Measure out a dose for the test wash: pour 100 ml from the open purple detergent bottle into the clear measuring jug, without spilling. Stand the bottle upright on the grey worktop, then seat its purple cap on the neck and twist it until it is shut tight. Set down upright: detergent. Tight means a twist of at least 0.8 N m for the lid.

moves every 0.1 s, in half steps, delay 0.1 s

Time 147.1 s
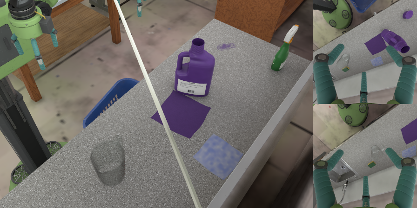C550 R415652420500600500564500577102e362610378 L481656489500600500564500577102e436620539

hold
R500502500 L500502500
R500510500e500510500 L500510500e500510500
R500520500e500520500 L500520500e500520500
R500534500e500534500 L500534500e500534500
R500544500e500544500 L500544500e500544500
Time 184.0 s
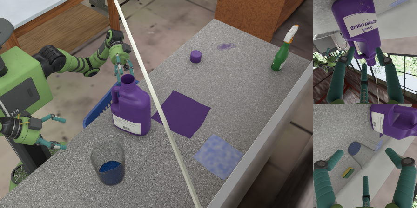C550 R420720396573565522522447582102e322700343 L469731479525518405593521529056e414779543

R523414553553548502500 L589514573526458546500
R524416553553548502489 L588514574524456546514
R523424555555548501500 L588512574520452542500
R523436555556546500482 L588512576519448540509
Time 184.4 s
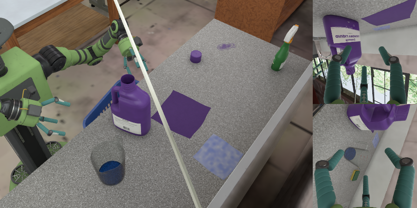C550 R423706405578560519542428555093e328691347 L483733491539538416576538553073e419767552

R523454555558544499500 L588512576517444536500
R523470553560542499490e525462529 L588512576517442534510
R523480553560540499500 L588512576516442532500
R523488553562538498490 L586512576515442531503
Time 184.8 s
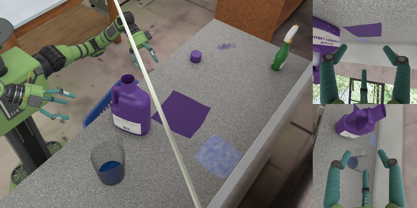C550 R427699413582554518551416518072e333683352 L497735503552555434548545575092e423757556

R523488553562538498500 L587512578514442529500
R523490553562538498494 L587512578513440527500
R523492553562538498500 L587512578512438523500
R523496553563538500500 L585512577510436519500
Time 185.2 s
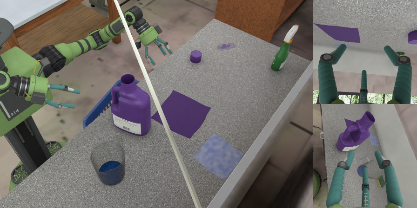C550 R431697422587547517550416479057e338679356 L511737515559568457514544589094e428747558

R523506553563538500500 L585510577510434513500
R523520553565536499500 L585510579511434511500
R523538553564532497500e562504528 L585510579510432509500
R523552553566530496500e571518524 L585510577509434507500
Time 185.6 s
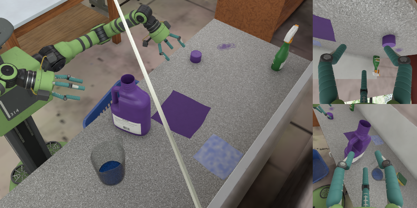C550 R435699432590541514540432438056e349677363 L527739530564576486474538589094e435734556

R523560553568528495500e582530524 L581510574509436507500
R523566553568528495500e591542527 L574508568509440505500
R523566555569528495500e596552533 L561506557508452503500
R523568553568528495500 L544506542505464502500
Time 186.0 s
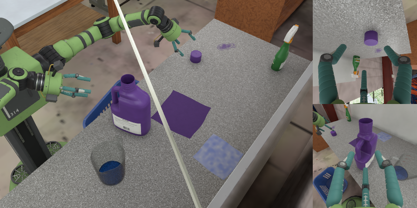C550 R438708439593535513529455416056e358680366 L538740540561578509447533578094e440725553

R521564554566526496500 L526504526
R518560549561524496500 L514502512503490501500
R514548539550520496500 L504500505
R511536530538516497500
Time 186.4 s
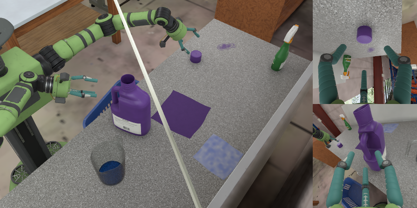C550 R441718447595529511515487402057e374690372 L542741544559579517437531571094e443718549

R505522517523510497500
hold
hold
hold
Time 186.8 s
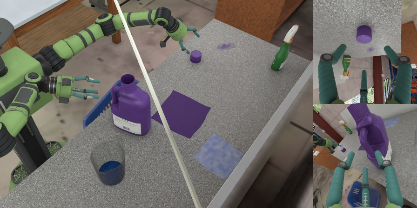C550 R442722450596526509509500400056e380697376 L542741544559579518437531572094e444718549

R500500500
hold
R507502501 L504504500
R519504503 L509512501
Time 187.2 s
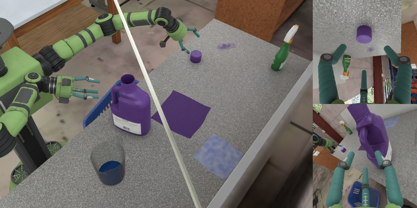C550 R442722450596526509509500400056e380697376 L542741544559579518437531572094e444718549

R538510503 L520526502
R559514506501502502500e515512515 L532542504500498500500
R572518506e518516516 L542554506
R575520508e519518520 L547562508
